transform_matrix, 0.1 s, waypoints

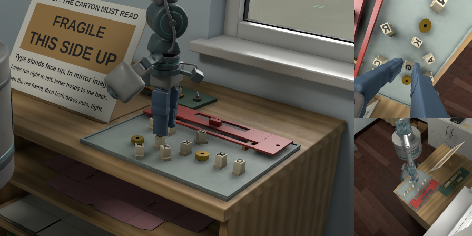R 463 -166 58, 0 -1 -100, -86 -51 0, 25. Base. Camera -241 -1151 576, 56 74 -37, 81 -58 6
matrix: 0.515 -0.857 -0.001 0.463 -0.857 -0.515 -0.008 -0.166 0.006 0.005 -1.000 0.058; gripper: 0.025
base: 0.000 0.000 0.000

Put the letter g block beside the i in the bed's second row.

matrix: 0.504 -0.864 0.000 0.462 -0.864 -0.504 -0.007 -0.168 0.006 0.003 -1.000 0.052; gripper: 0.026
